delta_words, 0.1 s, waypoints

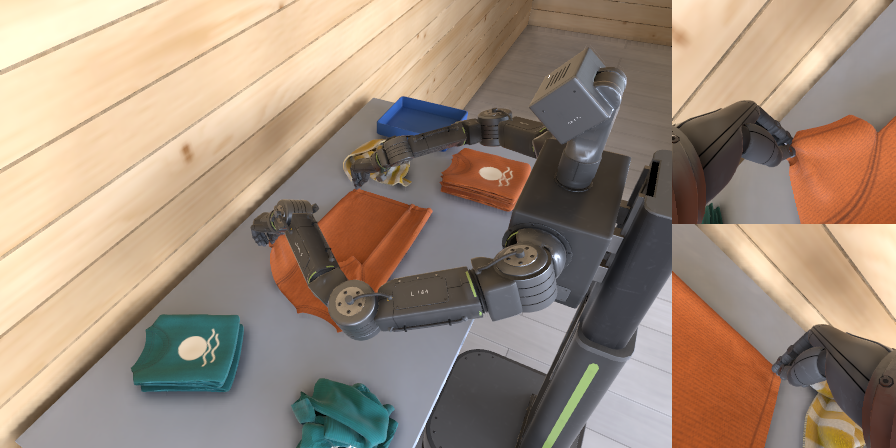R 22 937 1171, -14 99 8, -85 -16 50, 0, tips 11 40 103, 18 40 105, 3 38 104, -11 39 102, -23 40 92. L -218 891 906, -11 99 9, 76 14 -63, 0, tips 12 -32 104, 18 -43 106, 3 -41 107, -10 -38 102, -23 -40 92. Base. Camera 981, -3 68 73, 100 5 0

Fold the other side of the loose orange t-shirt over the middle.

R right 6 up 5 near 3 tipaway 0t501495501i501502501m501503501r500503500l500503500 L right 15 up 13 near 9 tipaway 0t505470484i498520490m501512494r500500500l500500500 B501500500
